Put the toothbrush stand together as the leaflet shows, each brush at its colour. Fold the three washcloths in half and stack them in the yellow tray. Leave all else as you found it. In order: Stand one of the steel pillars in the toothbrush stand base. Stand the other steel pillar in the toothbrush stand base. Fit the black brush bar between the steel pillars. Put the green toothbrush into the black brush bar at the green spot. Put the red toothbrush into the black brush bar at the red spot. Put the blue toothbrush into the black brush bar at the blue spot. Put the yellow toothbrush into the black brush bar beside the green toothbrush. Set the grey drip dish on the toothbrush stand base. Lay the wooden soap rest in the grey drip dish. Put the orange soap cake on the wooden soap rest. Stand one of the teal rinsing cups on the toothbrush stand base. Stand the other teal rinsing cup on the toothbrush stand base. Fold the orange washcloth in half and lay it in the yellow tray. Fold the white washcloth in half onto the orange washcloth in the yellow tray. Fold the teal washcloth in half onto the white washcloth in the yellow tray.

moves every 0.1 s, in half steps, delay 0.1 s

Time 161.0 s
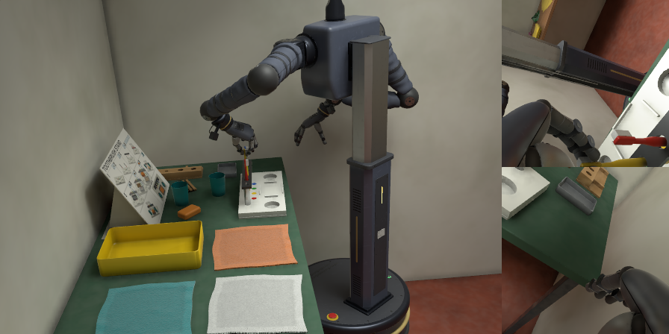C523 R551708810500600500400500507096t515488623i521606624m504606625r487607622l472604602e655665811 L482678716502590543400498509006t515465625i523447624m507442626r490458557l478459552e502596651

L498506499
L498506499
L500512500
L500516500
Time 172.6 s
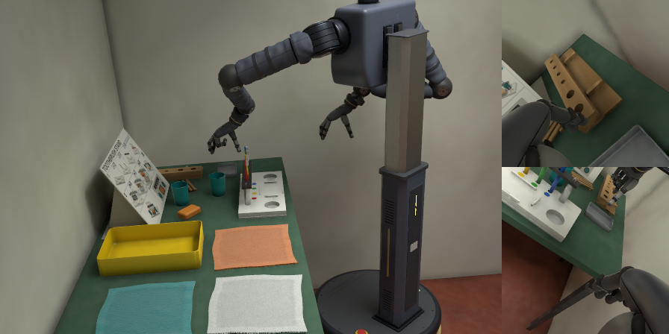C523 R576692782500600500400500507096t515488623i521606624m504606625r487607622l472604602e680649783 L458703785500600500600500495096t515509624i524397625m507397625r490460566l479460560e477610717

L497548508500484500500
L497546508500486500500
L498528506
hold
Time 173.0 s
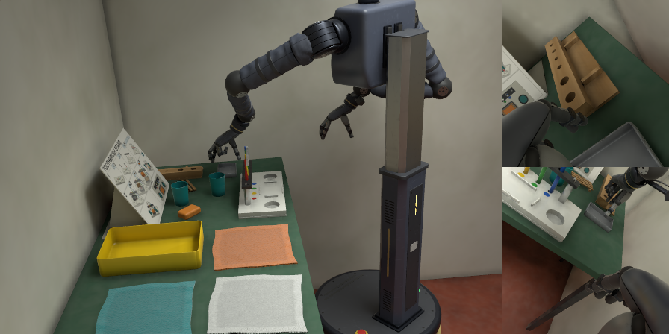C523 R576692782500600500400500507096t515488623i521606624m504606625r487607622l472604602e680649783 L458711787501600500600499504096t515509624i524397625m507397625r490460566l479460560e481615722

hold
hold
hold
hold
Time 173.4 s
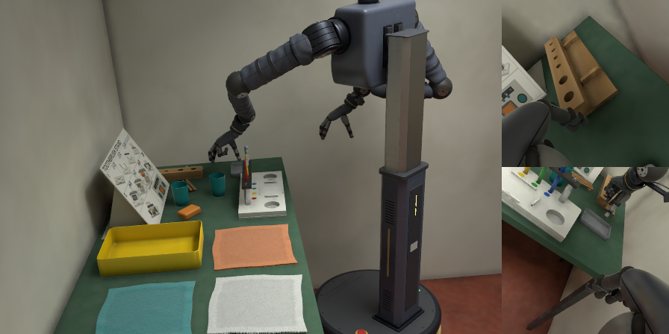C523 R576692782500600500400500507096t515488623i521606624m504606625r487607622l472604602e680649783 L458712787500600500600500504096t515509624i524397625m507397625r490460566l479460560e481616722

L518504498
L534508497500502500500
L542510496
L541512497500504500500
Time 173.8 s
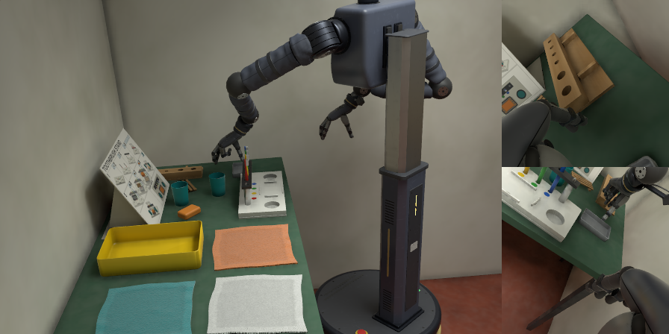C523 R576693782500600500400500507096t515488623i521606624m504606625r487607622l472604602e680649783 L462713787500600500600500504096t515509624i524397625m507397625r490460566l479460560e482617722

L534518497e507508507
L527526497
L516528499
L507526500
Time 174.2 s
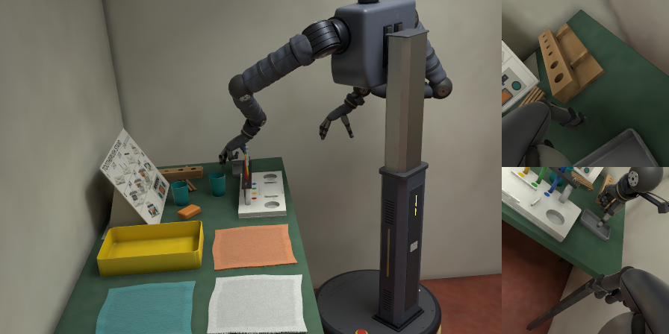C523 R576693782500600500400500507096t515488623i521606624m504606625r487607622l472604602e680649783 L470718786500600500600500502096t515509624i524397625m507397625r490460566l479460560e484620723

L500522500
L500522500
L502520497
Lt502495502
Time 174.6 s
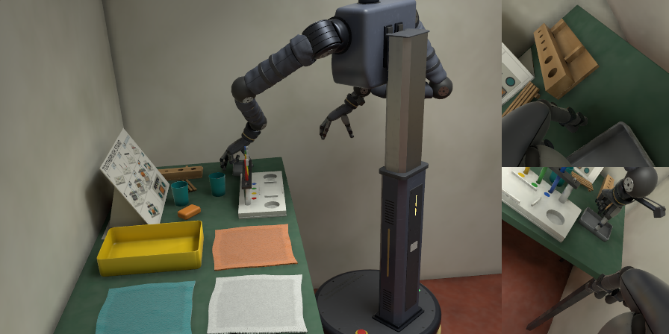C523 R576692782500600500400500507096t515488623i521606624m504606625r487607622l472604602e680649783 L470721786502600501600498502096t513515622i524397625m507397625r490460566l479460560e485622724

Lt502491503
Lt502489504
Lt502486505
L497502498t502485505
